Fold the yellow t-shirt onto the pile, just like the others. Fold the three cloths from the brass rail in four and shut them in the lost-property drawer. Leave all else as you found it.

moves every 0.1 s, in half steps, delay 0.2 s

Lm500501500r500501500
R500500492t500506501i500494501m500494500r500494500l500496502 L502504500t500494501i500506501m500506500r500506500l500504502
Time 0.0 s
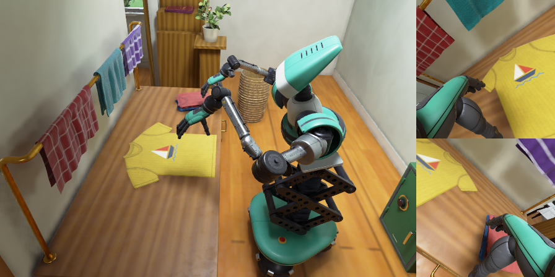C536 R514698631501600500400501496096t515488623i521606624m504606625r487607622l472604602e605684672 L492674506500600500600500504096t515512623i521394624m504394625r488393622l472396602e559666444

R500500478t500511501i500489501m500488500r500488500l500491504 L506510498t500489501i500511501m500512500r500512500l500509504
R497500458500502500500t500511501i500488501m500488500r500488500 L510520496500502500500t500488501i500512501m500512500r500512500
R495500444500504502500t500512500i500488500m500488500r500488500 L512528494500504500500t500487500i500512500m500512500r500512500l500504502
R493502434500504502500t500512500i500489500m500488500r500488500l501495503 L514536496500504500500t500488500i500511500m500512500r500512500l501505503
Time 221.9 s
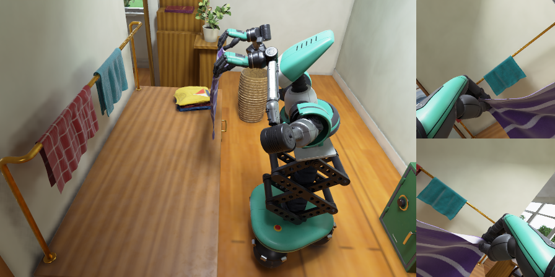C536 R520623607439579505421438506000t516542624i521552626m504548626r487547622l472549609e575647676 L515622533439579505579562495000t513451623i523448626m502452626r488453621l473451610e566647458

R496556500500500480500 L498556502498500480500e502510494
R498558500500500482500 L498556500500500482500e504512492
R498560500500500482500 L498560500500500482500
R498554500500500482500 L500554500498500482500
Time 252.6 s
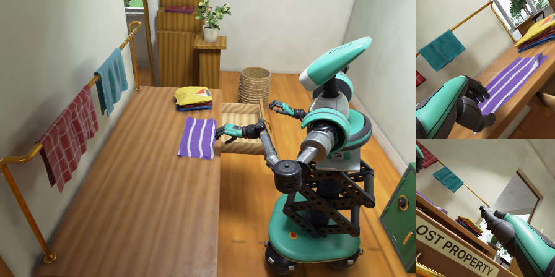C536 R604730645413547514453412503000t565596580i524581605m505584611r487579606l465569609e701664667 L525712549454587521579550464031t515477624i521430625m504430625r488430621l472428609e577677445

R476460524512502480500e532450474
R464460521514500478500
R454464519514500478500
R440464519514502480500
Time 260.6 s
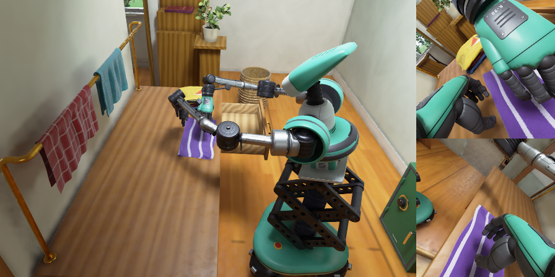C536 R507708575500600500490500401041t515518624i521575625m504575625r487576622l472577609e585678617 L476707579500600500490500401041t515481624i521425625m504425625r488425621l472422609e526670495

hold
hold
hold
hold
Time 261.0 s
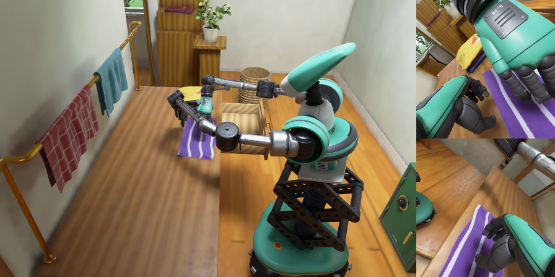C536 R507708575500600500490500401041t515518624i521575625m504575625r487576622l472577609e584678617 L475707578500600500490500400041t515481624i521425625m504425625r488425621l472422609e526670494

R506524496 L506524496
R512548492 L512548494
R516564490 L514564492
R514560490 L512558494
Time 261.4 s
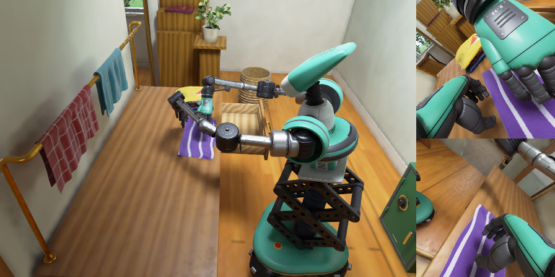C536 R508713574500600500490500401041t515518624i521575625m504575625r487576622l472577609e586681618 L476712578500600500490500400041t515481624i521425625m504425625r488425621l472422609e525673492

R510548494 L508546494
R504532496 L504530498
R502520500 L502520500
R502518500 L500518500
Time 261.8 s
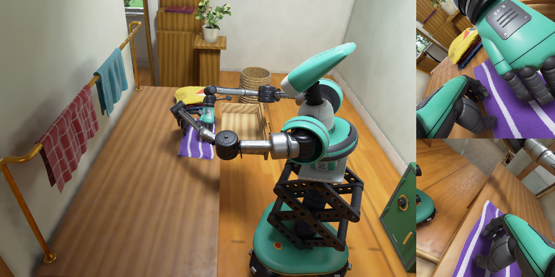C536 R510723573500600500490500401041t515518624i521575625m504575625r487576622l472577609e588687619 L478721577500600500490500400041t515481624i521425625m504425625r488425621l472422609e526678489

R500514500 L500516500
R500512500 L500514500
hold
hold
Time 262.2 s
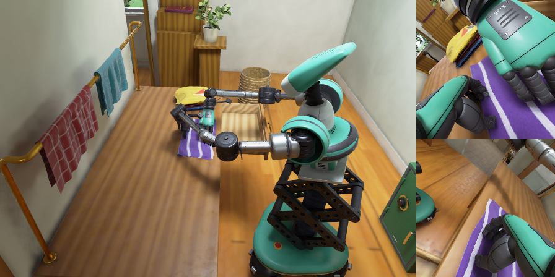C536 R510726573500600500490500401041t515518624i521575625m504575625r487576622l472577609e588689619 L478724577500600500490500400041t515481624i521425625m504426625r487425621l472422609e526679490

Lm500499501
Rm500501500
Lm501498501
R500504500 L500506498
R500506500
Ri500501501
hold
L500506500
Lm500498501
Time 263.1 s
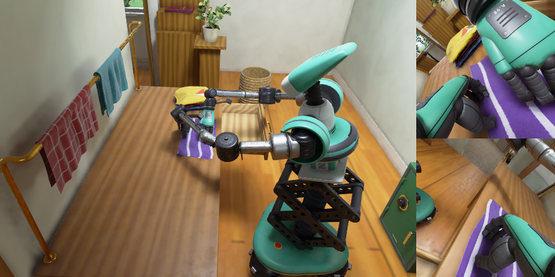C536 R510726573500600500490500401042t515518624i521574626m504575625r487576622l472577609e588689619 L478724577500600501490501400041t515481624i521425625m504425625r488425621l472422609e526680489

Rt500503500i500497500m500498500r500497500l500497500 Lt500497500i500502500m500502500r500502500l500502500
Rt500505500i500494500m500495500r500495500l500495500 Lt500495500i500505500m500504500r500505500l500505500
Rr500495500l500495500 Lt500495500m500505500
Rt500505500i500494499m500495500r500495500l500495500 Lt500495500i500505500m500504500r500505500l500505500
Rt500504500i500493499m500495500r500495500l500495500 Lt500496500i500505500m500504500r500505500l500505500
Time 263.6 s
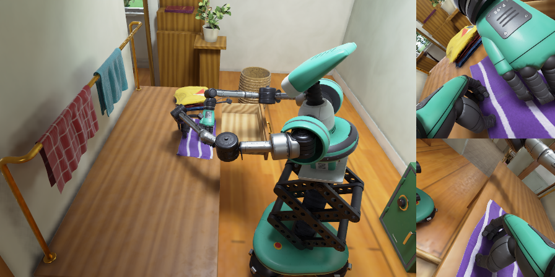C536 R510726573500600499490499401035t515521624i521571626m504571625r487571622l472573609e588689619 L478724577500600501490501400034t515478624i521428625m504429625r488429621l472426609e526680490

Rt500504500i500494500m500495500r500495500l500495500 Lt500496500i500505500m500504500r500505500l500505500
Rt500505500m500495500r500495500l500495500 Lt500495500i500505500m500504500r500505500l500505500
Rt500505500i500496500m500496500r500495500l500495500 Lt500495500i500506500m500504500r500505500l500505500
Rt500505500i500494500m500495500r500495500l500495500 Lt500494500i500506500m500505500r500505500l500505500
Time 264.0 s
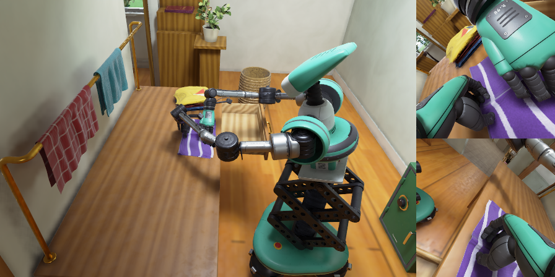C536 R510726573500600500490500401026t515524625i521564626m504565625r487565622l472567609e588689619 L478724577500600501490501400027t515474625i521432626m504433625r488435621l472432609e526680490

Rt501506500m500495500r500495500l501495500 Lt500494499i500507499m500505500r500505500l500506500
Rt501506500i500495500m500495500r500495500l501495500 Lt500494499i500507499m500505500r500505500l500506500
Rt501506500i500494500m500495500r500495500l500495500 Lt500494500i500507500m500505500r500505500l500506500
Rt500507500i500494500m500495500r500495500l500495500 Li500505500m500505500r500505500l500506500
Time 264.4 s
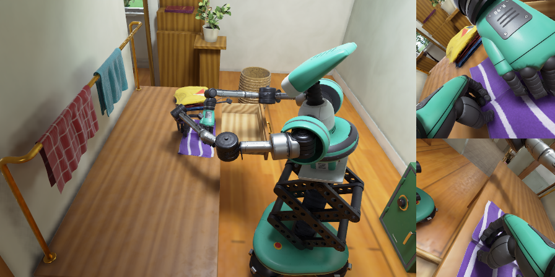C536 R510726573500600500490500401015t515529625i521558626m504559625r487558622l473560609e588689619 L478724577500600500490500400015t515469624i521438625m504439625r488441622l472440609e526680490

Rt500507500i500494500m500495500r500495500l500495500 Lt500495500i500506500m500505500r500505500l500506500
Rt500508499i500494499m500495500r500495500l500495500 Lt499493500i500507500m500505500r500505500l501506500
Rt501509499i500493498m500495500r500494500l500495500 Li500507500m500505500r500505500l501506500
Rt501503499m500494499r500495500l500495500 Lt499492499i500508498m500506499r500505500
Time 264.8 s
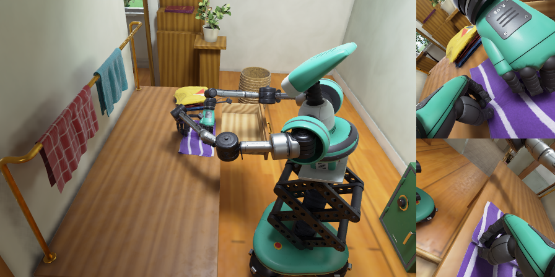C536 R510726573500600500490500401005t514533625i521553626m504554626r487552622l472554609e588689619 L478724577500600500490500400006t516464625i521443626m504444626r488448622l472447610e526679490

Rm500493499 Lt499494498i500508498m500502499r500504500
Rt502516495i500493497m500496497 L498510498t500483494i499510496m500505497
Rt503528490i499488495m501494496 Lt502472489i498513494m500508496
Rt505536485i498485493m501492495 Lt503465484i497517492m500510495
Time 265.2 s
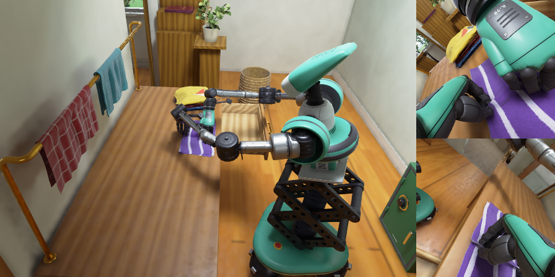C536 R510726572500600500490500401002t514533625i521549625m504551626r487547622l472549609e588689619 L478724577500600500490500401001t516463626i522449626m504445626r488453622l473451610e526679490

Ri498484493
hold
hold
Ri499483492
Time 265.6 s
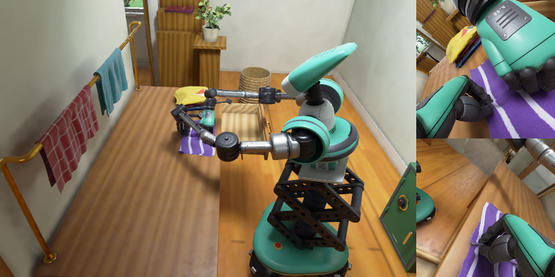C536 R510726572500600500490500401000t513537625i520550625m504552626r487548622l472549609e588689619 L478724577500600500490500401000t517461625i524449626m503445626r488453622l473451610e526679490

hold
hold
hold
L498510498i495517492
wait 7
R500502502 L498504498
R500496502 L498498498
R500488502 L498490498
R500478502 L498480500
R502468500 L498468500e498480500
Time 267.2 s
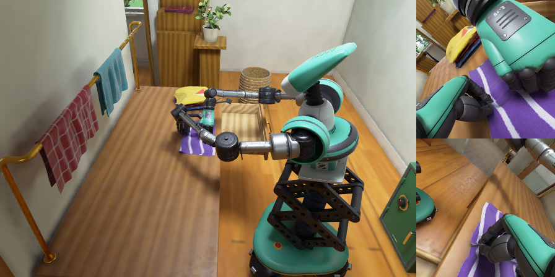C536 R510725573500600500490500401000t514538625i521550625m504552626r487548622l472549609e588688619 L478724577500600500490500401000t516459625i524449626m503446625r488453622l473451610e526679489

R502462500e496478502 L500462500e498476500
R502460500e496476502 L500460498
R500462500e496478500 L500462500
R500478498 L500476500
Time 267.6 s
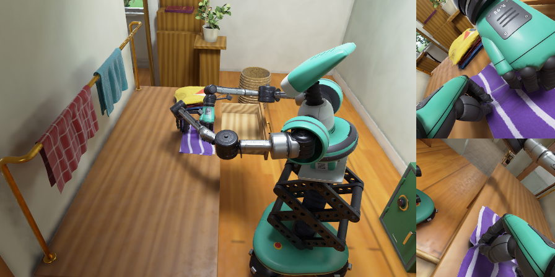C536 R510719573500600500490500401000t514538625i521550626m504551626r487548622l472549609e587685619 L478717577500600500490500401000t516458624i524449626m503448624r488453622l473451610e525675489

R500492500
hold
hold
hold
